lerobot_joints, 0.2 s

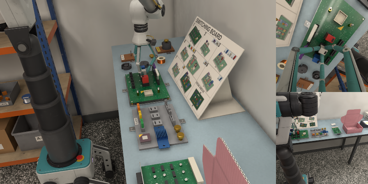R joints 89 18 -124 83 -85 56 62, 489 -17 47, -2 0 -100, -100 -2 2, 18, tips 0 -14 197, 15 9 198, -13 8 198. Torso joints 483. Base. Camera 388 -1090 616, 5 84 -53, 99 -12 -9
{"j1.pos": 89.4, "j2.pos": 17.9, "j3.pos": -124.5, "j4.pos": 83.0, "j5.pos": -84.8, "j6.pos": 56.0, "j7.pos": 62.1, "grip.pos": 10, "thumb_x.pos": 0.0, "thumb_y.pos": -13.9, "thumb_z.pos": 196.7, "index_x.pos": 14.7, "index_y.pos": 8.8, "index_z.pos": 198.2, "middle_x.pos": -12.9, "middle_y.pos": 8.1, "middle_z.pos": 198.0, "t1.pos": 483.4, "forward.pos": 0.0, "left.pos": 0.0, "turn_left.pos": 0.0}

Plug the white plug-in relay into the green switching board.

{"j1.pos": 88.0, "j2.pos": 17.4, "j3.pos": -124.8, "j4.pos": 81.7, "j5.pos": -85.1, "j6.pos": 55.4, "j7.pos": 61.6, "grip.pos": 26, "thumb_x.pos": 0.0, "thumb_y.pos": 15.7, "thumb_z.pos": 184.2, "index_x.pos": -32.3, "index_y.pos": -15.2, "index_z.pos": 172.2, "middle_x.pos": 32.1, "middle_y.pos": -15.9, "middle_z.pos": 172.0, "t1.pos": 483.1, "forward.pos": -0.1, "left.pos": -0.1, "turn_left.pos": 0.0}
